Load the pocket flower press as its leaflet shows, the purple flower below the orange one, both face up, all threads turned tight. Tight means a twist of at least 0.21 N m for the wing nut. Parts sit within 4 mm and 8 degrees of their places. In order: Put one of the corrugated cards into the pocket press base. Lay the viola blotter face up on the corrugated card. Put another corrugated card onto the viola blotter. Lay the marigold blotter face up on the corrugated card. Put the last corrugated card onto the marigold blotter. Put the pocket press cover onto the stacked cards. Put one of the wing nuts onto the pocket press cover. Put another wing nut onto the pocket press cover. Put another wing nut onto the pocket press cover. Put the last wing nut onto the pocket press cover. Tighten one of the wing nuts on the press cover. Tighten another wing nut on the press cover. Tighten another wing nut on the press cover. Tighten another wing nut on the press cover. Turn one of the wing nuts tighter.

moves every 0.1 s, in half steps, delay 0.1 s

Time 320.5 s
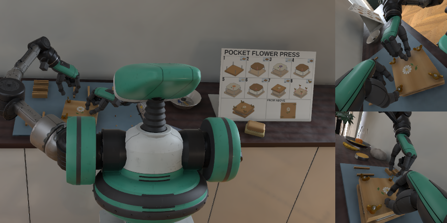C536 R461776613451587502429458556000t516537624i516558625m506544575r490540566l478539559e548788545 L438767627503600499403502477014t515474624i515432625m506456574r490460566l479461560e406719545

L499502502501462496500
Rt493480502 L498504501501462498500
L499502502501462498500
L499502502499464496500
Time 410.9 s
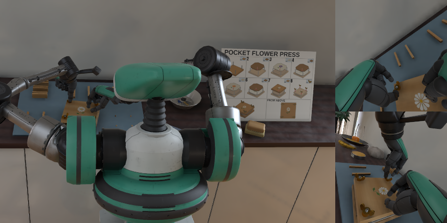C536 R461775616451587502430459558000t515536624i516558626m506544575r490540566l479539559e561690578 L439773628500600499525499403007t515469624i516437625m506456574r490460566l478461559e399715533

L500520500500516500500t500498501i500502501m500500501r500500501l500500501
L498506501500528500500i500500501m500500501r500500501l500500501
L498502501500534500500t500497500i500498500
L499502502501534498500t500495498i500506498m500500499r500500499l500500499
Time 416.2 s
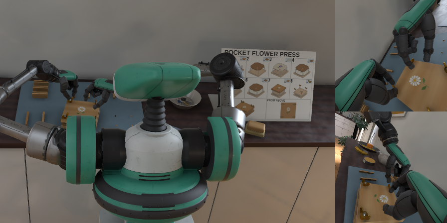C536 R461767614453588498418457538018t514524625i515569626m506544575r490540566l479539559e577702584 L440768624515598512440519422000t515464623i516444625m506457574r490460566l479461560e393723521

R509502498513466499500 L504502485511532489500t500497499i500503499m500500499r500500499l500500499e500508500
R504502493513466499500 L504502486514532487500t500503501i499497501m500500497r500500497l501500497
R501502490513466499500 L504504486514532487500t501495499i501505499l501499497
R501502490513464499500 L504506486511532489500t500504502i499494502m500500502r500500502l500500502
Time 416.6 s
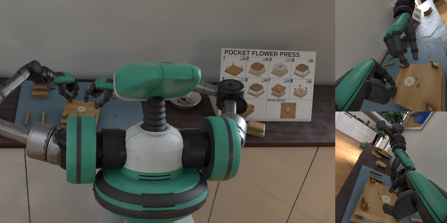C536 R462767613455589496411456508017t515525625i515569626m506544575r490540566l479539559e584730587 L442768621528594517424533444000t515461623i517447624m506456571r490460563l479461556e393726520

R500502492513464499500 L503510490508526492500t500500501i500499500l500500503
R502502492513466499500 L502518492506518493500t500503501i499495501m500500502r500500502l500500502
R503500490513466497500 L504526495503510497500t500502501m500500501r500500501l500500501
R501502490513466497500 L502530499
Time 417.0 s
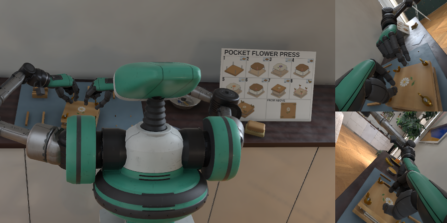C536 R462768611457590493411457484017t515525625i515569626m506544575r490540566l479539559e580736587 L443770619536592518418540458000t515462624i516445624m506456573r490460565l479461559e393728522

R501502490513466497500e466500503 L500524500
R502502492513466497500e466496501 L498516499500500500500
R502500492513466497500e465494501
R500502492513466497500e463496500 L502508499
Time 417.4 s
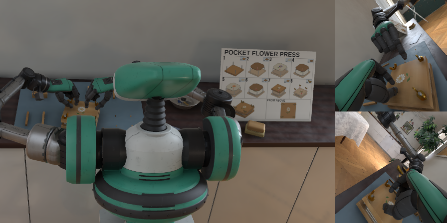C536 R463768609461592492418462458017t515525625i515569626m506544575r490540566l479539559e574737587 L443774619537591518418541460000t515462624i516443625m506456574r490460566l479461559e394730523

R500502494513466497500e463494500 Lt500503501
R502502494513466497500 Lt500504501
R502502492513466497500
R502502492513466497500 Lt500505501
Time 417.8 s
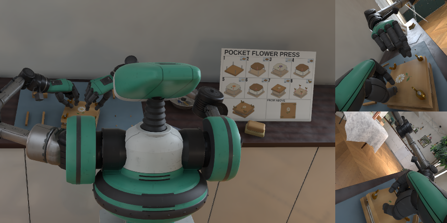C536 R463769607465593492433469432017t515525625i515569626m506544575r490540566l479539559e564735587 L443775619537591518418541460000t515462624i516443625m506456574r490460566l479461559e394730523

R502502492513466497500 Lt500506501
R502500492513466497500
R500500492513468497500e460478493 Lt500506501
R500502492513468497500e460472493 Lt500506502
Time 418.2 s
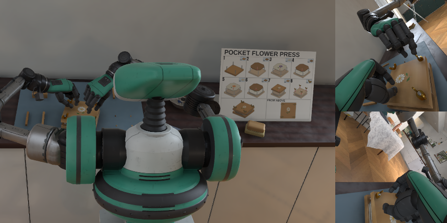C536 R464769606468595493450477417017t515525625i515569626m506544575r490540566l479539559e557734586 L443775619537591518418541460000t515462624i516443625m506456574r490460566l479461559e394730523

R502502492513466497500e459472491 Lt500507502
R502502492513466497500e459478489
R502502492513466497500e459482489
R501502490513466497500 Lt500507502
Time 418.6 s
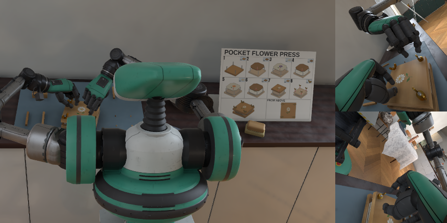C536 R465769604471596495472487405017t515525625i515569626m506544575r490540566l479539559e549728584 L443774619537591518418541460000t515463624i516443625m506456574r490460566l479461559e394730523

R500502492513468497500 Lt500508502
R502502492511470497500
R502502494509476496500
R501500496507482498500 Lt500509502
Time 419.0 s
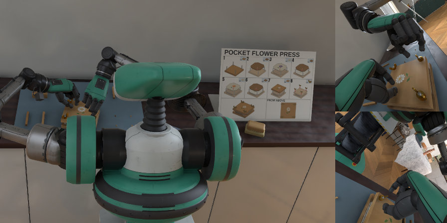C536 R465770602474597497496496400017t515525625i515569626m506544575r490540566l479539559e542726581 L443774619537591518418541460000t515463624i516443625m506456574r490460566l479461559e394730523

hold
R500500500
R498500499500500500500
Lt500510502
